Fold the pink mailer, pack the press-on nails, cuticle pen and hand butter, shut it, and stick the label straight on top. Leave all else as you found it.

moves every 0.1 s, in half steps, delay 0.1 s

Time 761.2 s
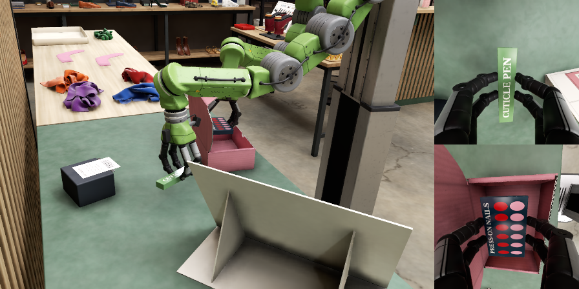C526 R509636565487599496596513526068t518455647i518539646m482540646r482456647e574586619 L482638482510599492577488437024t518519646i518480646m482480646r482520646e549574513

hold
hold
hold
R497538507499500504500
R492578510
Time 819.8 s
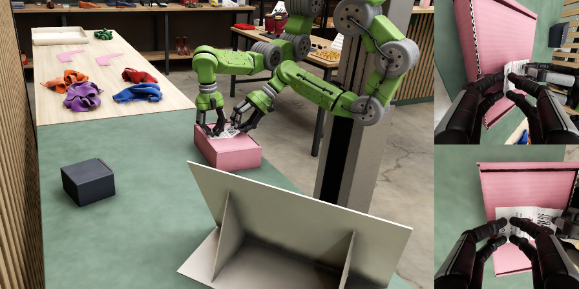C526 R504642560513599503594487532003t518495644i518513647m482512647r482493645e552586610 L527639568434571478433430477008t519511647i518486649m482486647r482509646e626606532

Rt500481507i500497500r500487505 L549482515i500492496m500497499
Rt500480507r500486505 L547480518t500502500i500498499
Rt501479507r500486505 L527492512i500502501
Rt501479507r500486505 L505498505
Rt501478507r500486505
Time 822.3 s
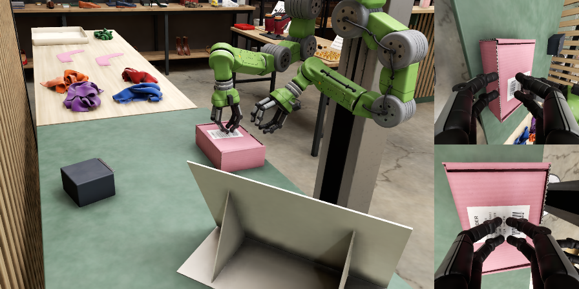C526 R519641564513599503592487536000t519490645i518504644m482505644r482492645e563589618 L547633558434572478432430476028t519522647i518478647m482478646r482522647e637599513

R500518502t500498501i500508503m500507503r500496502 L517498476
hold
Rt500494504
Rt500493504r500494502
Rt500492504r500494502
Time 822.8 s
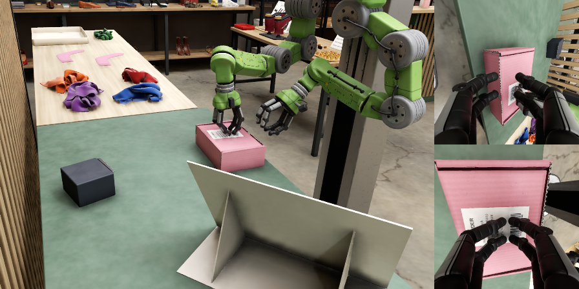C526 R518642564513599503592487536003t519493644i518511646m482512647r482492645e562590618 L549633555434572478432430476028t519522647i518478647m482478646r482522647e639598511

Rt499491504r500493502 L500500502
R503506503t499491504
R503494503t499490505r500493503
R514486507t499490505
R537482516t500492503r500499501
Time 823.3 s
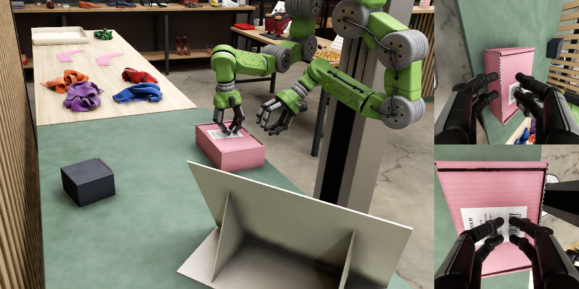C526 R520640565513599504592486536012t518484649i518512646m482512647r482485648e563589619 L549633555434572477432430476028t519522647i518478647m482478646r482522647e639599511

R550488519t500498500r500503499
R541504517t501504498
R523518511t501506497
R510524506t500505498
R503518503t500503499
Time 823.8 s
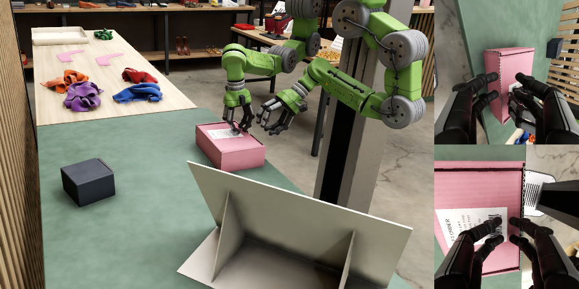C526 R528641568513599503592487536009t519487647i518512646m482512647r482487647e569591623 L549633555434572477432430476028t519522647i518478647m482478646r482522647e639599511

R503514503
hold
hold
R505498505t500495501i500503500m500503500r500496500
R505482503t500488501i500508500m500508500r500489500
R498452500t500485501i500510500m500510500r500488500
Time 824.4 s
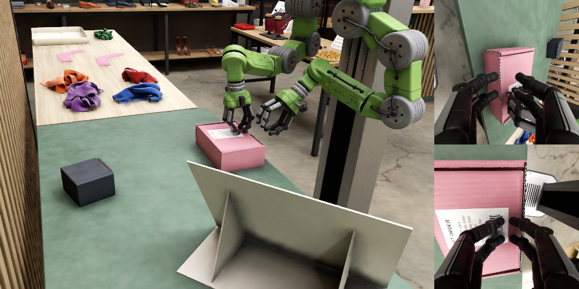C526 R528641568513599504592486536010t519487646i518513646m482513647r482487646e569591623 L549633555434572477432430476028t519522647i518478647m482478646r482522647e639599511

R493428497500500500500t500498500i500502500m500502500r500498500
R491420496t500498500i500504500m500504500r500497500
R491426496t500495500i500508500m500508500r500493500
R493454497t500491500i500511500m500511500r500490500
R498484500t500493500
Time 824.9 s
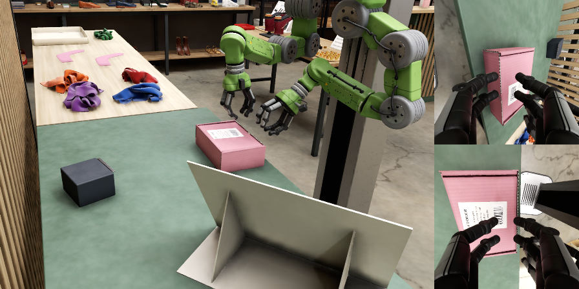C526 R526623567513599503592487536032t519475647i518523647m482524647r482476646e567579621 L549633555434572477432430476028t519522647i518478647m482478646r482522647e639599511

hold
Rr500498500
hold
hold
R501500504
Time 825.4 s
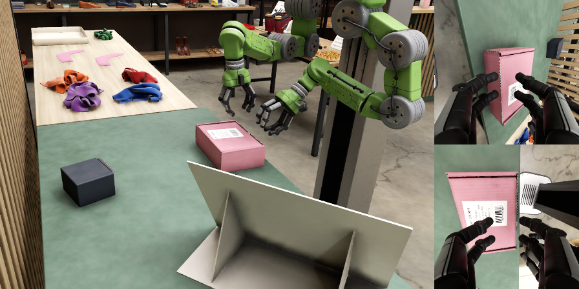C526 R525623567513599504592486536044t519470647i518530647m482530647r482470646e567579621 L549633555434572477432430476028t519522647i518478647m482478646r482522647e639599511

hold
hold
hold
hold
hold
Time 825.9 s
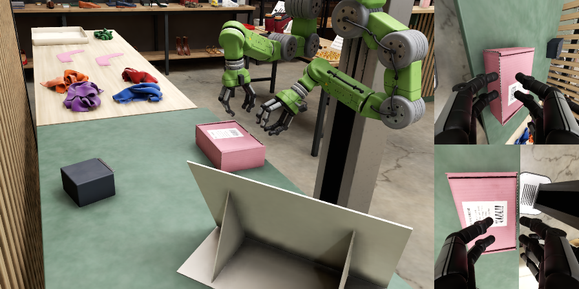C526 R525623567513599504592486536044t519470647i518530647m482530647r482470646e567579621 L549633555434572477432430476028t519522647i518478647m482478646r482522647e639599511

done
